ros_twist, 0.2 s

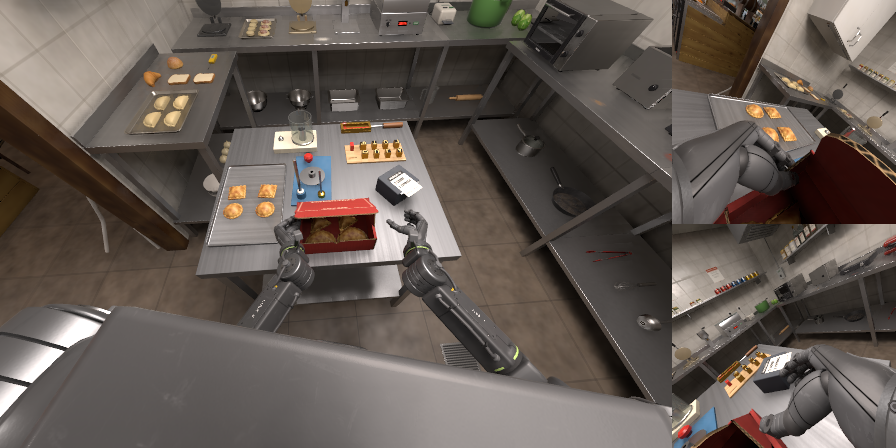R 495 -108 188, 69 63 -36, 65 -76 -10, 52, tips 13 7 105, 18 71 106, 3 71 105, -10 71 102, -23 72 92. L 470 193 141, 93 -21 -31, -16 -97 17, 3, tips 13 -29 105, 18 -44 106, 3 -45 105, -11 -44 102, -24 -40 92. Base. Head 9 58. Camera 119 11 711, 53 9 -85, 16 -99 0

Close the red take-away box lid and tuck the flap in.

right_twist: {linear: {x: 0.000, y: 0.003, z: 0.153}, angular: {x: -0.86, y: -0.10, z: 0.57}}
right_gripper: {position: 0.051}
right_thumb: {thumb_x: 0.000, thumb_y: 0.000, thumb_z: 0.000}
right_index: {index_x: 0.000, index_y: 0.000, index_z: 0.000}
right_middle: {middle_x: 0.000, middle_y: 0.000, middle_z: 0.000}
right_ring: {ring_x: 0.000, ring_y: 0.000, ring_z: 0.000}
right_little: {little_x: 0.000, little_y: 0.000, little_z: 0.000}
left_twist: {linear: {x: -0.001, y: -0.002, z: 0.001}, angular: {x: 0.00, y: 0.00, z: 0.00}}
left_gripper: {position: 0.000}
left_thumb: {thumb_x: -0.006, thumb_y: 0.002, thumb_z: 0.001}
left_index: {index_x: 0.000, index_y: 0.000, index_z: 0.000}
left_middle: {middle_x: 0.000, middle_y: 0.000, middle_z: 0.000}
left_ring: {ring_x: 0.000, ring_y: 0.000, ring_z: 0.000}
left_little: {little_x: 0.000, little_y: 0.000, little_z: 0.000}
cmd_vel: {linear: {x: 0.000, y: 0.000}, angular: {z: 0.00}}
head: {pan: 0.00, tilt: 0.00}
